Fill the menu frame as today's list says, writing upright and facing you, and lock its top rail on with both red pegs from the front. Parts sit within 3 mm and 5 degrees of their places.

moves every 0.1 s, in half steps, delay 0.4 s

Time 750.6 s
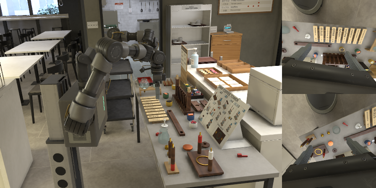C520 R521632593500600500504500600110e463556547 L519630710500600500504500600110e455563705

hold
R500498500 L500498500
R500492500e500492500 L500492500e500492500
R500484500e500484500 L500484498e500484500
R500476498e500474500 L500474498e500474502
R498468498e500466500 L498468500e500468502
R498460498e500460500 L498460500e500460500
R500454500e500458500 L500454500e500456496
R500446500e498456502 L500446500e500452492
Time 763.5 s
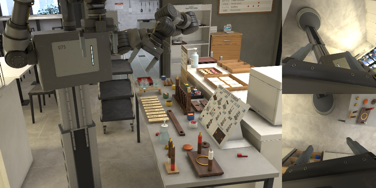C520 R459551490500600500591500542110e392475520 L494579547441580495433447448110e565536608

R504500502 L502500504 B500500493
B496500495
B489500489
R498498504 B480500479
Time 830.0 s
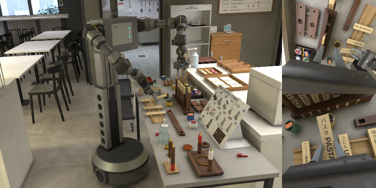C520 R530699751559580511516502401035e464611690 L576652742500600500401500483034e583550794

R546466496508496456500e467546524 L466438496502492502500
R540462494508496456500e475538525 L476458497500494500500
R533458488508496456500 L488478497
R523454485508496458500
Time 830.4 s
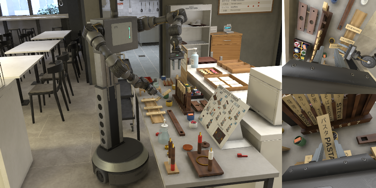C520 R542694752578560518519504402035e459618692 L566633741501600500403501475034e581538794

R513448479510498460500 L500500500
R505442474510498460500
R501434472508496460500
R503428472508496458500
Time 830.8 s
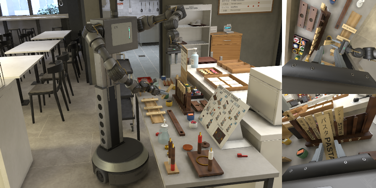C520 R550686751592533523523503403035e454626696 L561623740501600500404501471034e579532794

R509424472510498458500
R515422475510498460500
R523418477508496462500
R529420481508496464500
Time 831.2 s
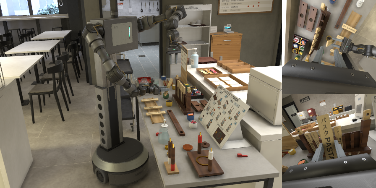C520 R552674746596505526526502403035e450629698 L561623740501600500404500471034e579532794

R534446494505498478500
R538474506
R526490507500502498500
R510496505
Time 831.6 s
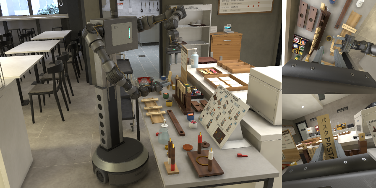C520 R556656740592474528529500404035e452631703 L561623740501600500404500471034e579532794

hold
hold
hold
hold
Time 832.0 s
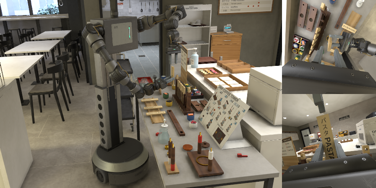C520 R562651740590467528530500405035e456631708 L561623740501600500404500471034e579532794

hold
L500526500
R500500500 L498550500
L498560500
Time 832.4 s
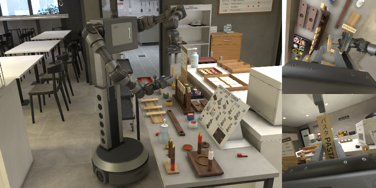C520 R562651740590467528529500404035e456631708 L561623740501600500404501471034e579532794

L500550500
L500530502
L498510502
hold
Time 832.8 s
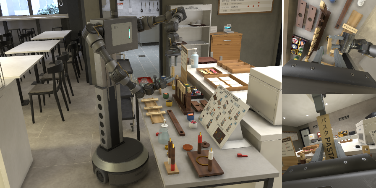C520 R562651740590467528529500404035e456631708 L561631740500600500404500471034e580537792

L498500500500500500466
L500500500
hold
hold
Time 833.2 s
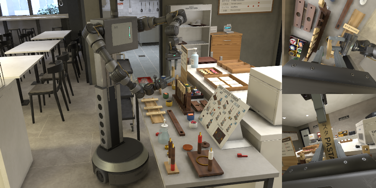C520 R562651740590467528529500404035e456631708 L561635740500600500404500471034e580540792

hold
hold
R500500500500500500513
hold
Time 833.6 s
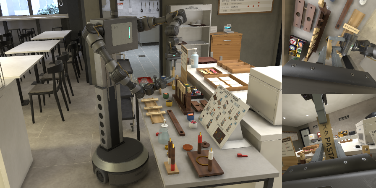C520 R562651740590467528529500404035e456631708 L561635740500600500404500471011e580540792

R500500500
hold
R494500500 L504500500
R474500493 L522500503
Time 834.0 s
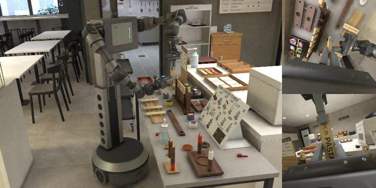C520 R562651740590467528529500404045e456631708 L561635740500600500404500471008e580540792

R456504490500500504500e476490455 L544500502500504500500
R464522506497500518500 L567502483500512500500
R486540531494502532500 L580504462500518500500
R502550546492502538500 L587508452500522500500
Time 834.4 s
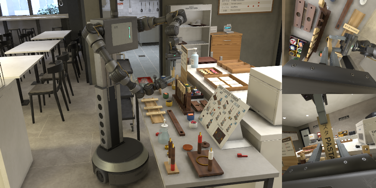C520 R561651741590467528529500404048e455631708 L561635740500600500404500471008e580540792

R507552550490502540500 L584514454500522500500
R509552551490502540500 L556540471500516498500
R509550551490502540500 L525566489
R508548548492502540500 L504568498
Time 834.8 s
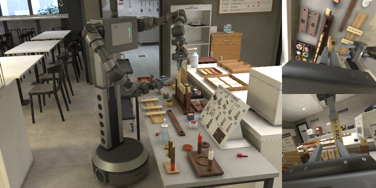C520 R556656743594481527528502404048e452629699 L575636736500600500402500479008e580541792

R506546548492502542500 L500550502498500500500
R500542546492502542500 L498526500
R494540542490502542500e536474506
R484534537492502540500
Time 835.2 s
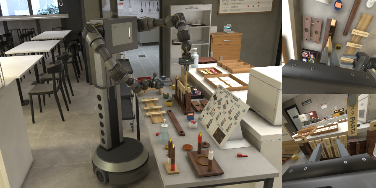C520 R558668755596513526525503403048e457625698 L585647731500600501401500488008e578549785

R476526535492502540500
R457518528492504542500
R439510521490504542500
R423516518490502540500
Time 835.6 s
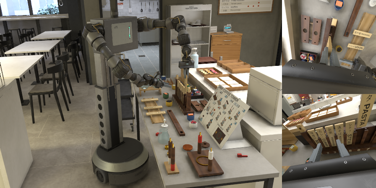C520 R557676764588541522523504403048e463620699 L585650731500600500401500488008e578551785

R413524520490502540500
R405536521490504540500
R401544521490504542500
R397552525490504542500
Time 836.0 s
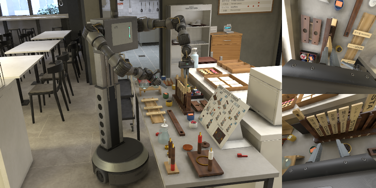C520 R547679768576563518519504402048e465618698 L585650731500600500401500488008e578551785

R397556525492504540500
R399562525492504540500
R411564522492504536500
R443562515495504522500
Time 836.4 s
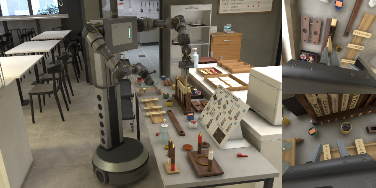C520 R528686772556582511516502401048e461624701 L585650731500600500401500488008e578551785

R476554507497502510500
R496532502
R500512500
hold
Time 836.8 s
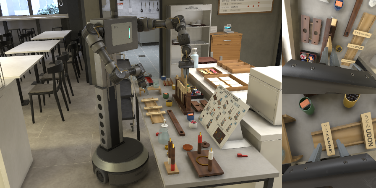C520 R510698776535594505513500401048e454635714 L585650731500600500401500488008e578551785

hold
hold
hold
R504512502 L500516502
